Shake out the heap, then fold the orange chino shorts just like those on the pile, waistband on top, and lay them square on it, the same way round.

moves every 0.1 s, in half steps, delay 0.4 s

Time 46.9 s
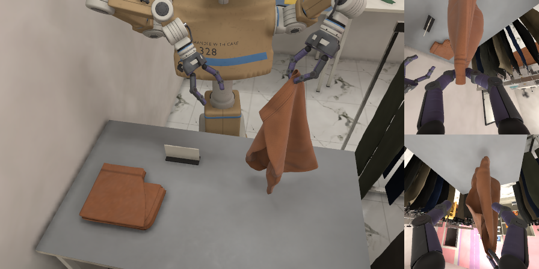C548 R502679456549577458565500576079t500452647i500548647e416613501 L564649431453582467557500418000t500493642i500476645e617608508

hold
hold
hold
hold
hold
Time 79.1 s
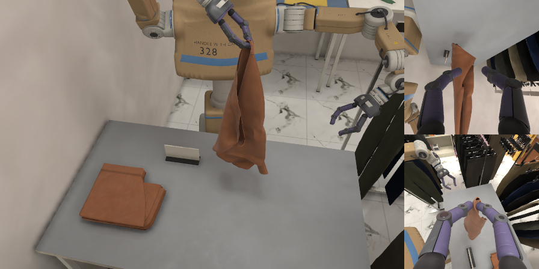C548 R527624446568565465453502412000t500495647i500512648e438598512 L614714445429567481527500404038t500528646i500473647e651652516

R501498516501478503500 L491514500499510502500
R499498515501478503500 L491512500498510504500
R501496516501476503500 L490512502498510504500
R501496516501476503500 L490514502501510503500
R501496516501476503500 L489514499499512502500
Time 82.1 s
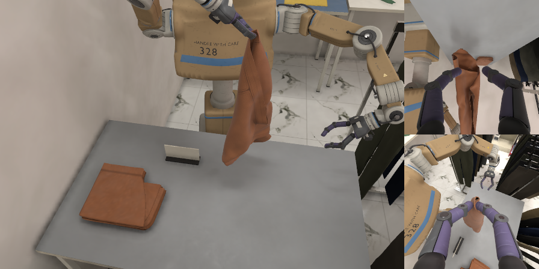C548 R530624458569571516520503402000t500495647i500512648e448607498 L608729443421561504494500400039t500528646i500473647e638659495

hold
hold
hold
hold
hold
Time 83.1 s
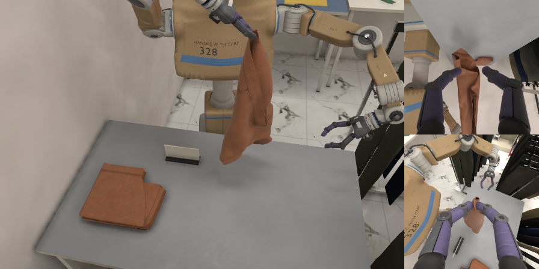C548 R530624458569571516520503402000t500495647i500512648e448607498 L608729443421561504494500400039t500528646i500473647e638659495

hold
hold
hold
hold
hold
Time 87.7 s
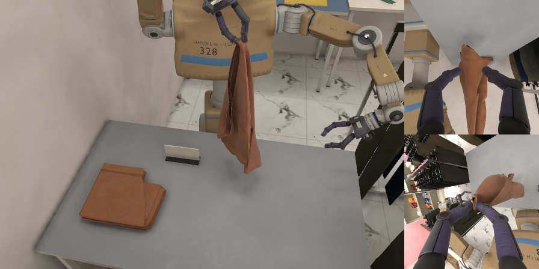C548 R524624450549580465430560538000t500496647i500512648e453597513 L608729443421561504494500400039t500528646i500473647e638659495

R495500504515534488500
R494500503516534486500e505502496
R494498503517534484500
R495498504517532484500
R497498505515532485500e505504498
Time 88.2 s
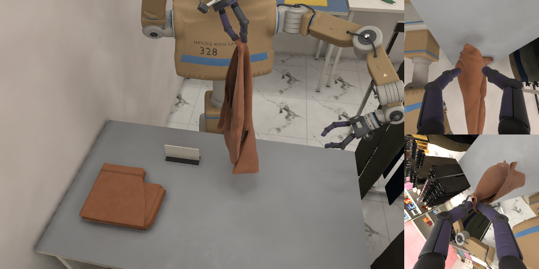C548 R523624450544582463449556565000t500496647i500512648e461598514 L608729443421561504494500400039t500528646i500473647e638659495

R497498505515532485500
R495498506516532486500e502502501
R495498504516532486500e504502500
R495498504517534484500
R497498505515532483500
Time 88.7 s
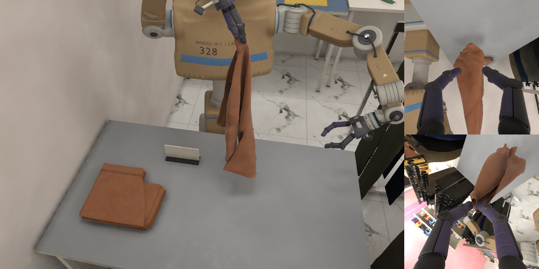C548 R523624450543582462479550584000t500496647i500512648e462598514 L608729443421561504494500400039t500528646i500473647e638659495

R497498505516532486500e504504500
R495498504516534486500
R495498504516534486500
R495498504515532483500e506504497
R495498504515532483500e504500497
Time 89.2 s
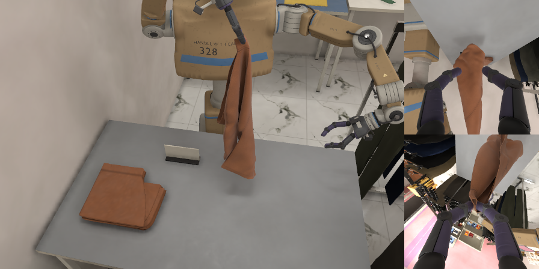C548 R523624450543582461511538592000t500496647i500512648e462598514 L608729443421561504495500400039t500528646i500473647e638659495

R495498504516532486500e502500501
R497498505517532484500
R497498505515532483500
R495496504515532483500e506504497
R495498504516532486500
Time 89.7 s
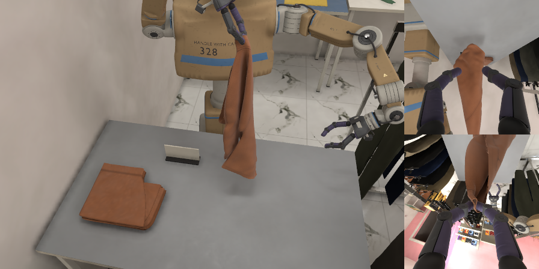C548 R523624450542582461541521589000t500496647i500512648e462598515 L608729443421561504494500400039t500528646i500473647e638659495

R495498504517532484500e507502499
R497498505515532483500
R495498504515532483500
R495498504515532483500e505502498
R497498505517532484500
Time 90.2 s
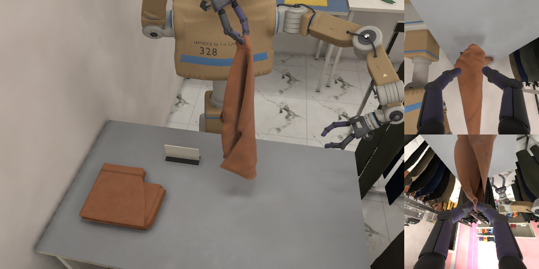C548 R523624450542582461567502575000t500496647i500512648e463598515 L608729443421561504494500400039t500528646i500473647e638659495

R495498504517532484500e502500501
R495498504515532483500
R495498504515530485500
R495498504514528487500e511504497
R497498505510522489500
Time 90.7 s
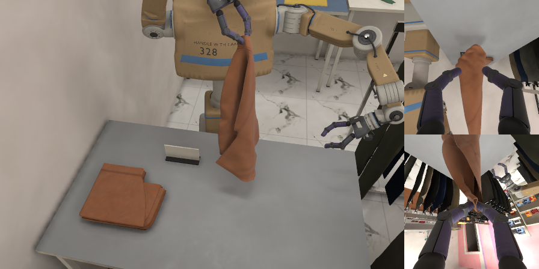C548 R523624450542582461584482552000t500497646i500512648e463598515 L608729443421561504494500400039t500528646i500473647e638659495

R495496504507516490500
R495496504505508496500
R495498504
R497498505500502500500
hold
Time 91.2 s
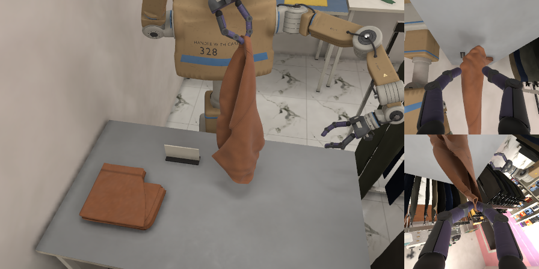C548 R523624450542582461590467528000t500497646i500512648e462598515 L608729443421561504495500400039t500528646i500473647e638659495

hold
hold
hold
hold
hold
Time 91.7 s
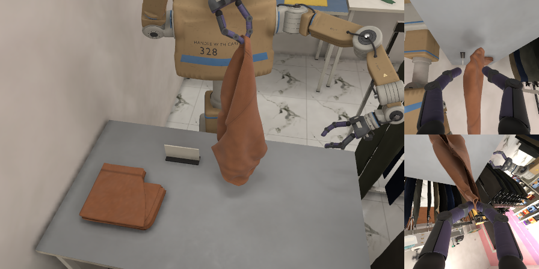C548 R523624450542582461591466524000t500497646i500512648e463598515 L608729443421561504494500400039t500528646i500473647e638659495

hold
hold
hold
hold
hold
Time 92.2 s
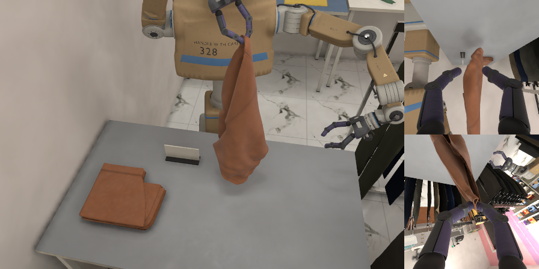C548 R523624450542582461591466524000t500497646i500512648e463598515 L608729443421561504494500400039t500528646i500473647e638659495

hold
hold
hold
hold
hold
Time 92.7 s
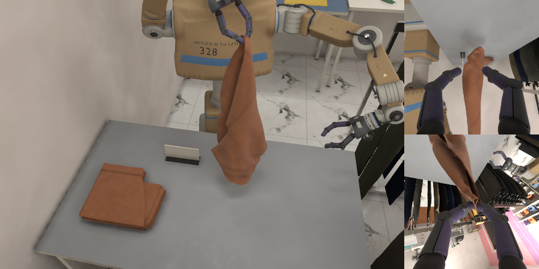C548 R523624450542582461591466524000t500497646i500512648e463598515 L608729443421561504494500400039t500528646i500473647e638659495

hold
hold
hold
hold
hold
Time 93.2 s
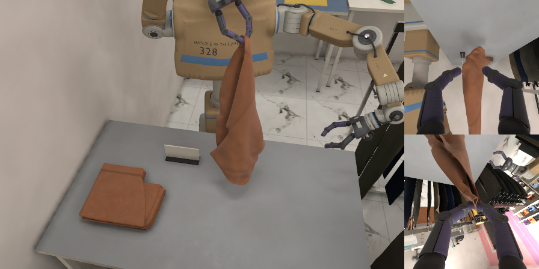C548 R523624450542582461591466524000t500497646i500512648e463598515 L608729443421561504494500400039t500528646i500473647e638659495

hold
hold
hold
hold
hold
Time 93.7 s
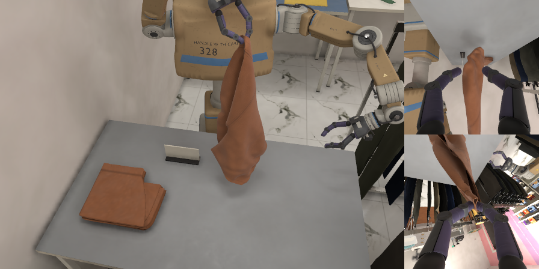C548 R523624450542582461591466524000t500497646i500512648e463598515 L608729443421561504494500400039t500528646i500473647e638659495

hold
hold
hold
hold
hold
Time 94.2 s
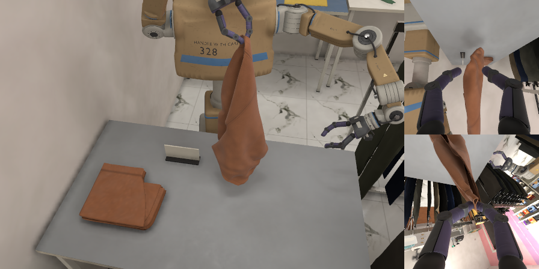C548 R523624450542582461591466524000t500497646i500512648e463598515 L608729443421561504494500400039t500528646i500473647e638659495

hold
hold
hold
hold
hold
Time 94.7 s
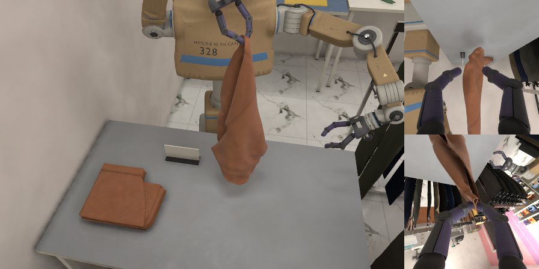C548 R523624450542582461591466524000t500497646i500512648e463598515 L608729443421561504494500400039t500528646i500473647e638659495

hold
hold
hold
hold
hold
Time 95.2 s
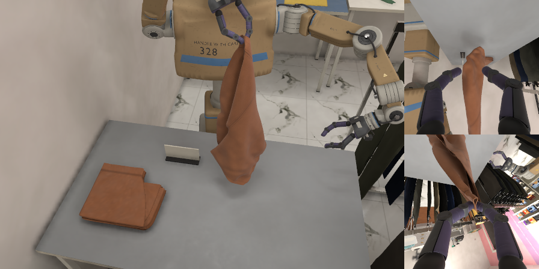C548 R523624450542582461591466524000t500497646i500512648e463598515 L608729443421561504494500400039t500528646i500473647e638659495

hold
hold
hold
hold
hold
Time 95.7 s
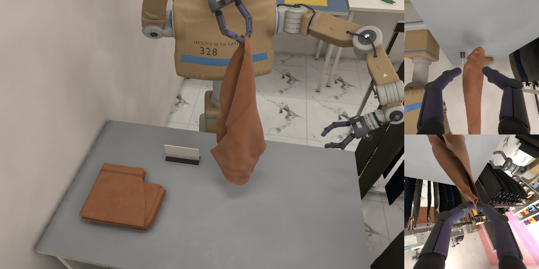C548 R523624450542582461591466524000t500497646i500512648e463598515 L608729443421561504494500400039t500528646i500473647e638659495

hold
hold
hold
hold
hold
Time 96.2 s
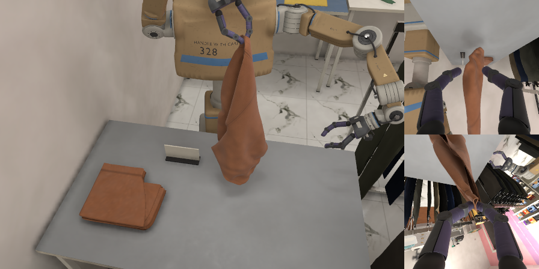C548 R523624450542582461591466524000t500497646i500512648e463598515 L608729443421561504494500400039t500528646i500473647e638659495

hold
hold
hold
hold
hold
hold
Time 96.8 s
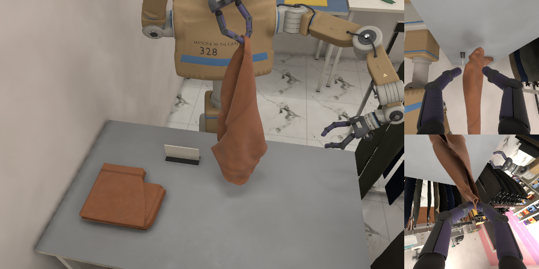C548 R523624450542582461591466524000t500497646i500512648e463598515 L608729443421561504494500400039t500528646i500473647e638659495

hold
hold
hold
hold
hold
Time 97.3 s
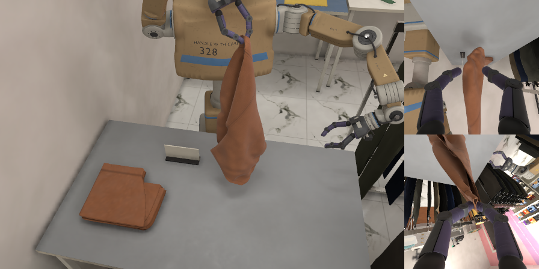C548 R523624450542582461591466524000t500497646i500512648e463598515 L608729443421561504494500400039t500528646i500473647e638659495

hold
R496498503502504496500
R495498502503510495500e496500495
R495498502505516491500
R495498502506520488500e493500496
R496498500509524487500
R496498500509526487500
R496498500509528487500e498500495
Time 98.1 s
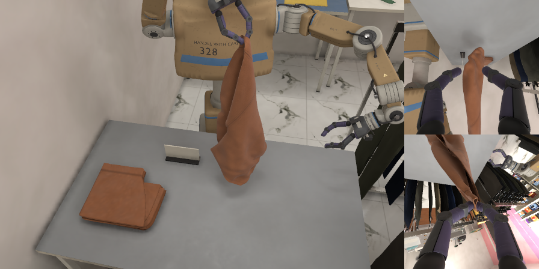C548 R523624449541582460591463520000t500497646i500512648e463598515 L608729443421561504495500400039t500528646i500473647e638659495

R494498499509528487500
R494498499509526487500
R496498500509526487500e499502497
R496498500509528487500
R495496502507526486500
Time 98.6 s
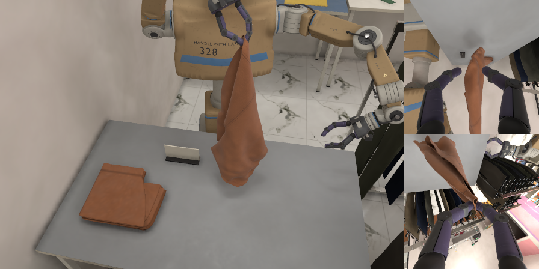C548 R523624448541581457588453496000t500497646i500512648e461598514 L608729443421561504495500400039t500528646i500473647e638659495

R496498500508526484500
R494498499510526485500e505504498
R494498499510528485500
R496498500509526487500
R496496500508526484500e500502496
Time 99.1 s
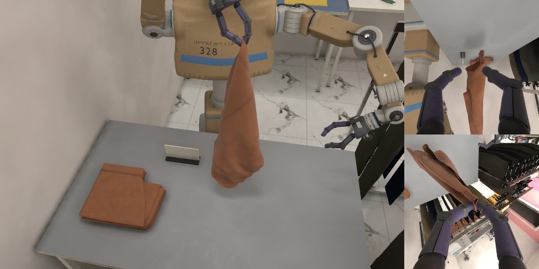C548 R523624447541579454578444472000t500497646i500512648e460598514 L608729443421561504494500400039t500528646i500473647e638659495

R496498500508526484500
R494498499508526484500e493500496
R496498500508526484500
R496496498507526481500
R498498499507526481500
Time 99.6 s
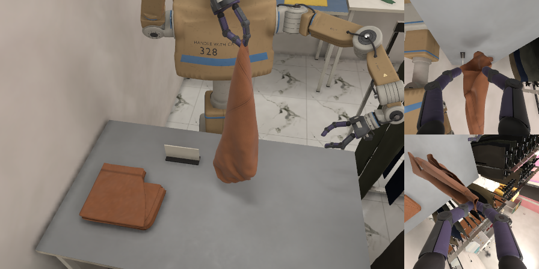C548 R522624446540578452561438450000t500497646i500512648e460598513 L608729443421561504494500400039t500528646i500473647e638659495

R496498498509526482500
R496498498508524484500
R498496499508524484500
R497496501508526484500
R497498501508526484500e507502499
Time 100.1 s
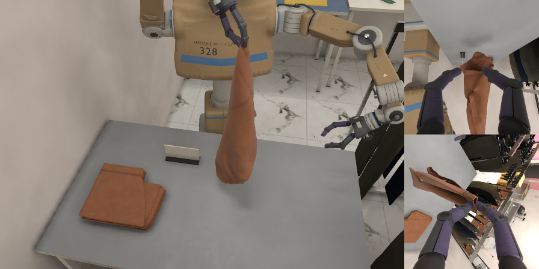C548 R522624444540576449538435434000t500497646i500512648e457598512 L608729443421561504495500400039t500528646i500473647e638659495

R498498499507522486500
R496498500506518488500
R497498501505512491500
R496498503
hold
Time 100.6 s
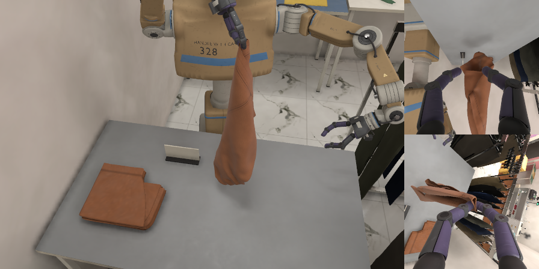C548 R522624443539575446513438423000t500497646i500512648e458599511 L608729443421561504494500400039t500528646i500473647e638659495

R495496504498502499500
hold
hold
hold
hold
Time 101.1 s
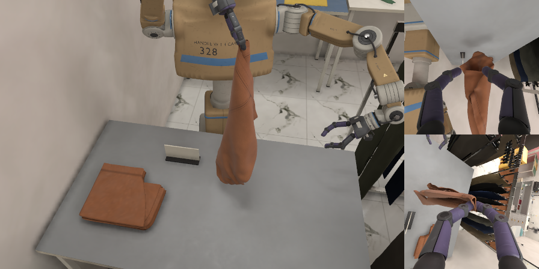C548 R523624442538575446504440420000t500497646i500512648e458599511 L608729443421561504494500400039t500528646i500473647e638659495

hold
hold
hold
hold
hold
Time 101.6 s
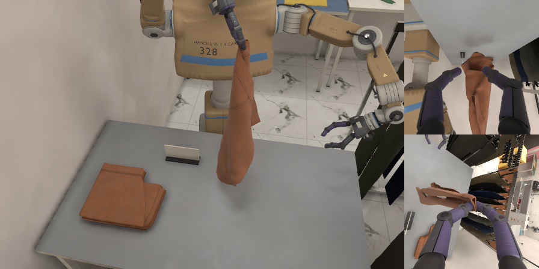C548 R522624442538574445503439421000t500497646i500512648e458599511 L608729443421561504495500400039t500528646i500473647e638659495

hold
hold
hold
hold
hold
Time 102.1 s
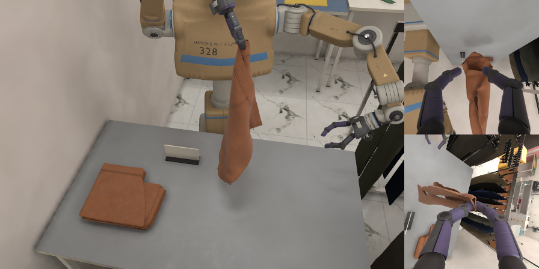C548 R522624442538574445504439421000t500497646i500512648e458599511 L608729443421561504494500400039t500528646i500473647e638659495

hold
hold
hold
hold
hold
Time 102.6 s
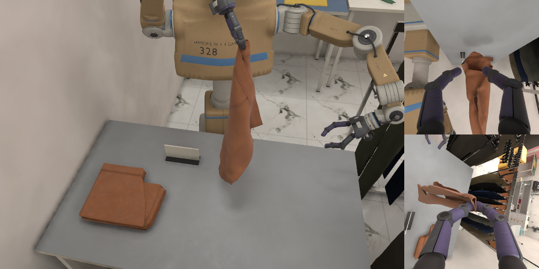C548 R522624442538574445504439421000t500497646i500512648e458599511 L608729443421561504494500400039t500528646i500473647e638659495

hold
hold
hold
hold
hold
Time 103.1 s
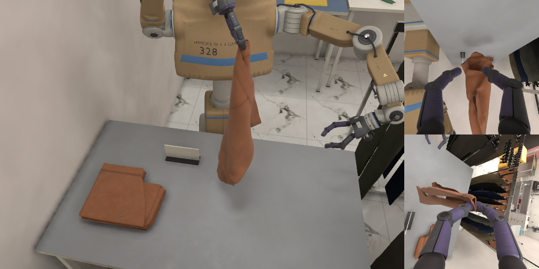C548 R522624442538574445504439421000t500497646i500512648e458599511 L608729443421561504494500400039t500528646i500473647e638659495

hold
hold
hold
hold
hold
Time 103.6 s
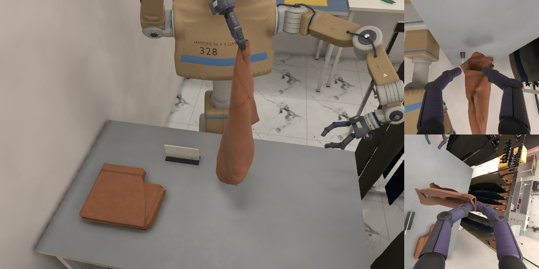C548 R522624442538574445504439421000t500497646i500512648e458599511 L608729443421561504494500400039t500528646i500473647e638659495

hold
hold
hold
hold
hold
hold
